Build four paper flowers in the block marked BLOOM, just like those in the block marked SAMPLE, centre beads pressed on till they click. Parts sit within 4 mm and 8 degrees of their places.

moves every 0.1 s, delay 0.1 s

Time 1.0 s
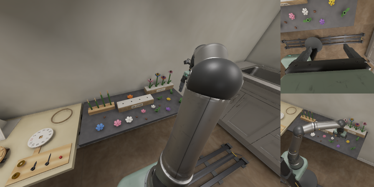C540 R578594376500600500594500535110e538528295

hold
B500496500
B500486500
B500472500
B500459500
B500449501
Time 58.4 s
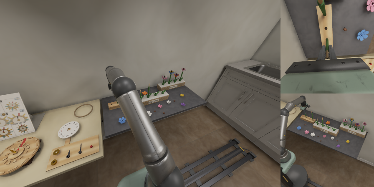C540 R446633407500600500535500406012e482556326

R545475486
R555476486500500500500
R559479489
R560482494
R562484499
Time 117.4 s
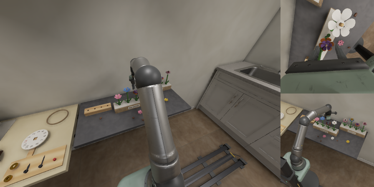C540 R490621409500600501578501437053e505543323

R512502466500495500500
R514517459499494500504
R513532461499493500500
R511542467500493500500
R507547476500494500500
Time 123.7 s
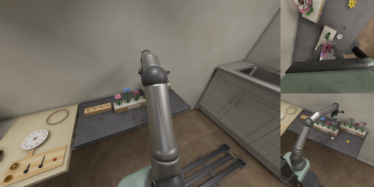C540 R509611418499600500577501437041e512546328

R500508500
R500508500
R500506500
hold
R500501500500500500512
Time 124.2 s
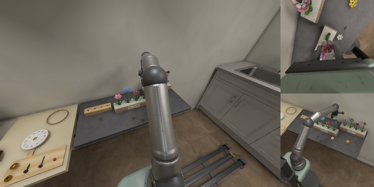C540 R509614418499600500577501437041e512546328

hold
hold
hold
hold
hold
hold
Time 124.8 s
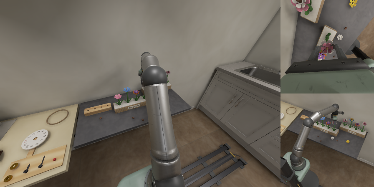C540 R509614418499600500577501437053e512546328

hold
R501490500
R505482501500499500500
R518484502500498500500
R531493504500497500500
R544504505500495500500
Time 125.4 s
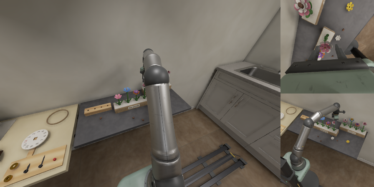C540 R514609419499600500579501438053e513546328

R552515506500493500504
R555523507500492500500
R554527507500491499503
R552530506500491499500
R550533506500491500500
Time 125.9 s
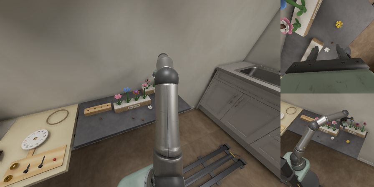C540 R543619422500600500587500450060e525550333

R546537506500492500500
R541540505500493500500
R529541503500495499500
R517540502501497499500
R506533501
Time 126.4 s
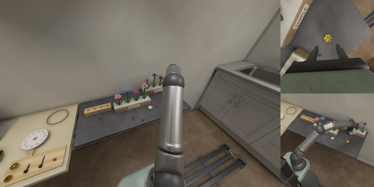C540 R564640424500600500592500462060e536559341

R501523500
R499512500500500500500
hold
hold
hold
hold
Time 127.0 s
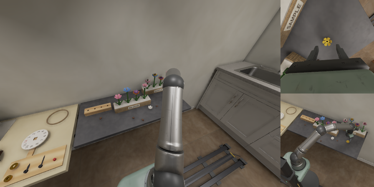C540 R565649425500600500593500463060e537563343

R500511500
R500522500
R500528500
R500528500
R500523500
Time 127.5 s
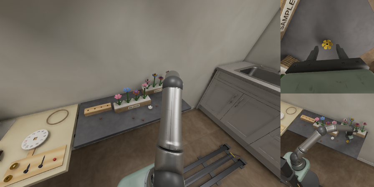C540 R565658425500600500593500463060e538565345

R500515500
R500506500
hold
hold
R500500500500500500478
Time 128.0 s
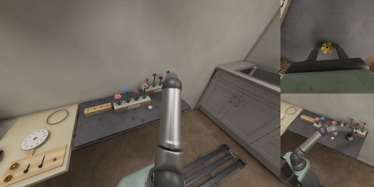C540 R564664425500600500593500463060e538568346

hold
hold
hold
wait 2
R497492496
R493484490500498500500
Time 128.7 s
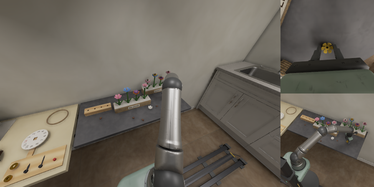C540 R564664424500600500593500463041e538568346

R483475480500496500500
R473471471500494500500
R464466466500491500500
R458465466499489500500
R454464470499488500500
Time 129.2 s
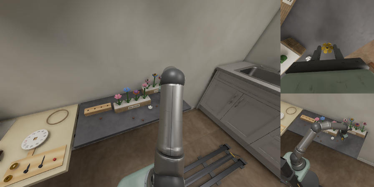C540 R551648411500600501596500474041e531551334

R451464474499487500500
R448464479499487500500
R447465483499486500500
R446466488499486500500
R444466492499486500500
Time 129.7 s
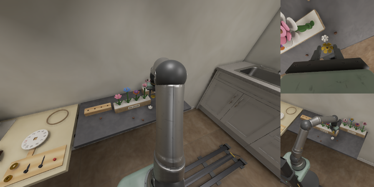C540 R523629399500600501600500499041e521536316

R443467497499486501500
R443469501500487501500
R442471505500488500500
R442472509500489500500
R445475513500490500500
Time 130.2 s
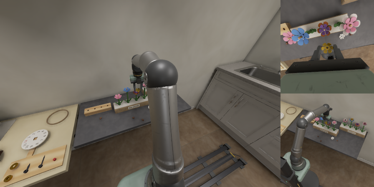C540 R491611399500600500597500524041e513535312

R451480515500492500500
R464489513500495500500
R477496510500497501500
R489499505
hold
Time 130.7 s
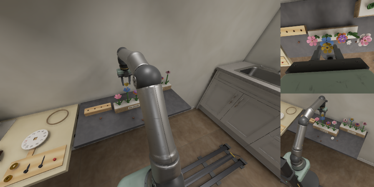C540 R470604405500600500594500534041e504542321

hold
hold
hold
R501506498
R502513496
R501513497
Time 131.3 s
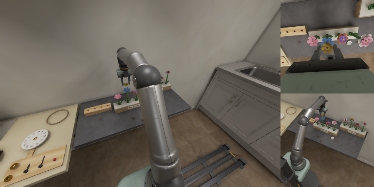C540 R471605405500600500594500534041e504542321

R501510499
R500509500
R500508500
hold
hold
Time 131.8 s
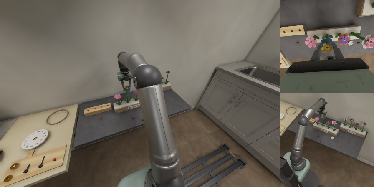C540 R471611404500600500594500534041e504542321

hold
R500504500
R500508500
R500509500
R500507500
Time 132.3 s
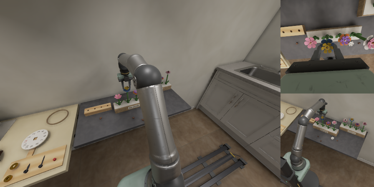C540 R471613404500600500594500534041e504542321

hold
R500501500500499500512
hold
hold
hold
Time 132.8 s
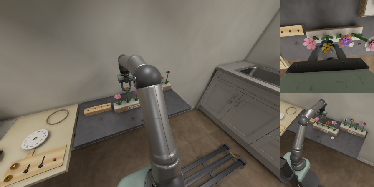C540 R471614404500600500594500535053e504542321

hold
hold
R502492498
R505484495
R514486487500501500500
R524495478
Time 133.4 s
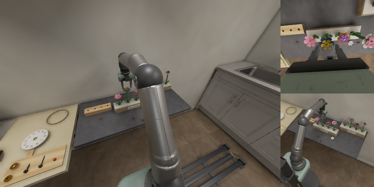C540 R473610402499600500594500535053e505541319

R535505471
R543514469500501500503
R548523473
R548528479500501499503
R547533488
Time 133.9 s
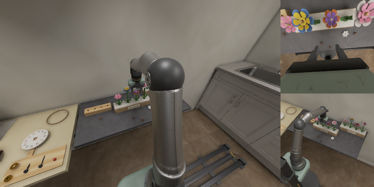C540 R494617388500600500594500533059e514531305

R545537496500501500500
R542541508
R537542517500501500500
R529539524
R521534526500501499500
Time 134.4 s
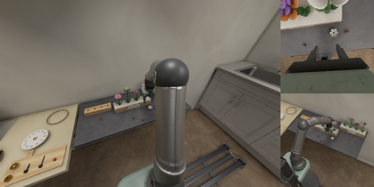C540 R517639390500600500595500532059e520533310

R512526521
R506517514
R503508507
hold
hold
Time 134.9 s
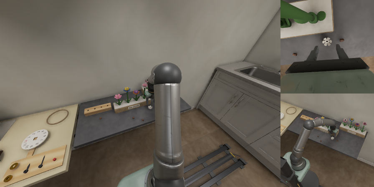C540 R522649399500600500595500531059e521541323

hold
hold
R499510500500501500500
R499521500
R499528500
R500528500
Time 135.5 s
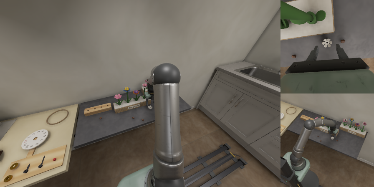C540 R522654399501600500595500530059e521543325

R500522500
R500515500
R500507499
R500502500
hold
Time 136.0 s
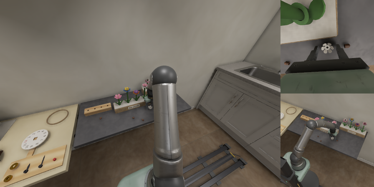C540 R522664399500600500595500530059e521547330

R500500500500500501478
hold
hold
hold
hold
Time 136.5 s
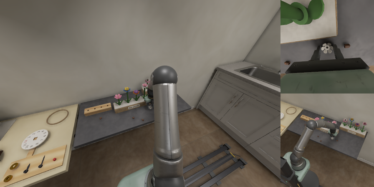C540 R522664399500600500595500530041e521547330

hold
R499487499500502499500
R498473497500504500500
R493460489500507500500
R487453481500511500500
R478451475500515500500
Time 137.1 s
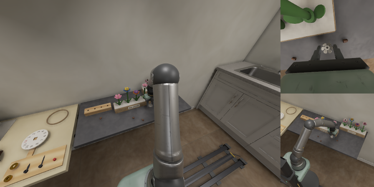C540 R520653396500600500597500524041e520541323

R473453474499518500500
R465457477499519500500
R459460481499520500500
R453465487499520500500
R450469494499520500500
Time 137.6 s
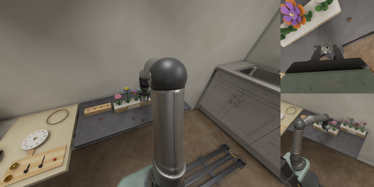C540 R504628384500600500600500490041e515530303

R447473502500520500500
R445477509500520500500
R443483516500520500500
R444488522500518501500
R449495525500515501500
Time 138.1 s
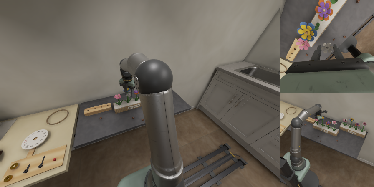C540 R474614386501600500589499454041e505533305

R456501526500512500500
R469508520500509500500
R482512513501505501500
R493508506501502501500
R498503502
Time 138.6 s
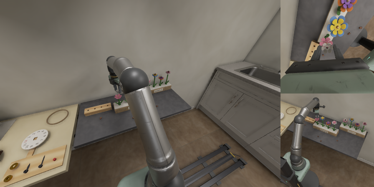C540 R454615398500600499577499437041e493544317

hold
hold
hold
R499506498
R498513496
R498514496
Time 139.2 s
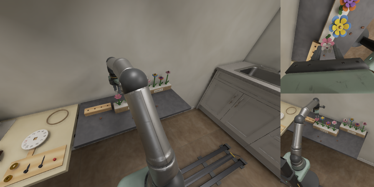C540 R453617398500600500577500436041e492544318

R499511498
R499508499
R499507500
R500504500
hold
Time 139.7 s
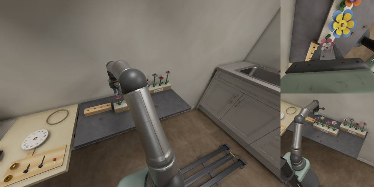C540 R452623397500600500577500436041e491544318

hold
R500504500
R500508500
R500509500
R500507500
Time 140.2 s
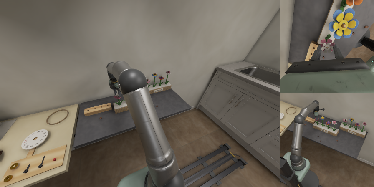C540 R452625397500600500577500436041e491545318

hold
R500501500500500500512
hold
hold
hold
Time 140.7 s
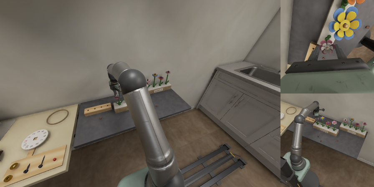C540 R452627397500600500577500436053e491545318

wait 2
R499491499500499500500
R496482498
R489485491500498500500
R481496485500496500492
R471508477500494500500
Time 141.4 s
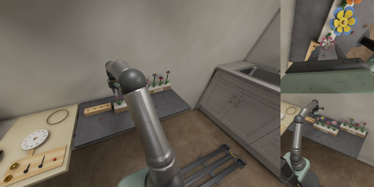C540 R450622395500600500578500438053e491544317

R464518472500493500483e490500493
R461526471500491500500
R462530471500490500493
R462533470500490500500
R464534472500490500500
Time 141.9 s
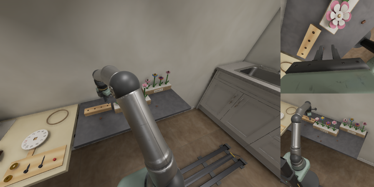C540 R431632381500600500587500450028e484545313

R468533475500492500500
R474530479500494500500
R482524486500496500500
R489517492500497501500
R495508496
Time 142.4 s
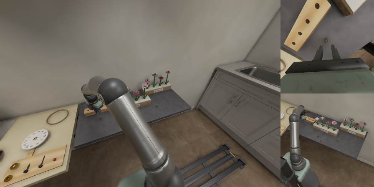C540 R415649368501600500593499463028e474551313

R499502499
hold
hold
hold
R500510500
R500521500500501500500
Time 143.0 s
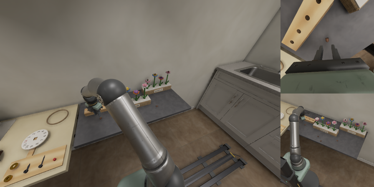C540 R414651367500600500593500464028e474551313

R500528500
R500528499
R500523499
R500515500
R501507500
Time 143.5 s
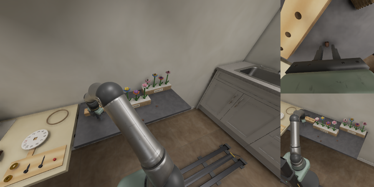C540 R414664367500600500593500463028e470556316

hold
hold
R500500500500500500497
hold
R500500500500500500497
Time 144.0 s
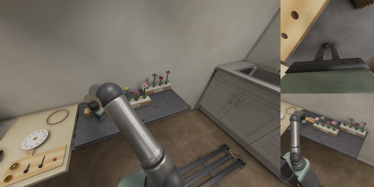C540 R414666367500600500593500463025e470557316

hold
R500500500500500500497
hold
R500500500500500500497
hold
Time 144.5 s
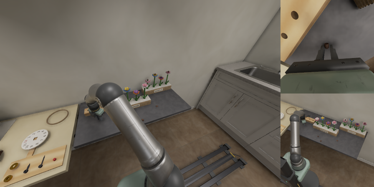C540 R414666367500600500593500463015e470557316

R500500500500500500497
hold
R500500500500500500497
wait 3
R503490502502496499490
R507479505505490498500
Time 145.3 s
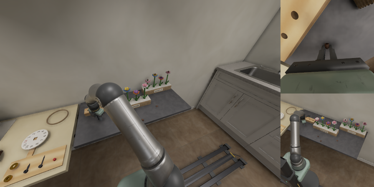C540 R415666367500600500593500464013e470557316

R513472509508482496500
R518470513511475494500
R520470514513471492500
R519471514513469490500
R518473514512470488500
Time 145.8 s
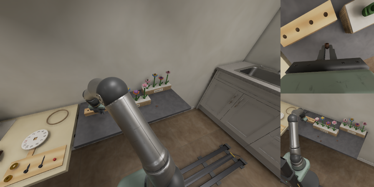C540 R423650373506598521600493506013e476547309

R518474513512470486500
R517476513512471485500
R517477513512472483500
R517477512511472481500
R516477511510473480500
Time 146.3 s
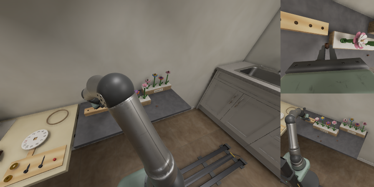C540 R433637380513587547575460552013e482540301

R517477512510475479500
R516478512510475477500
R516478512509477476500
R516478512509478475500
R517478511509479473500
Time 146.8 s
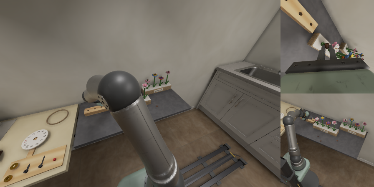C540 R442624387519570569520428567013e486535294

R517478511508481472500
R517478511508482471500
R518478512508483470500
R518477512508486469500
R519478512507487468500
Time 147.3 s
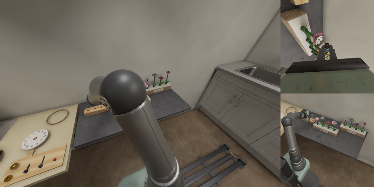C540 R452612393524546586456427551013e489532290

R520478512507489468500
R522478513507490468500
R524480515507492467500
R527483515507494467500
R524495514506496470500
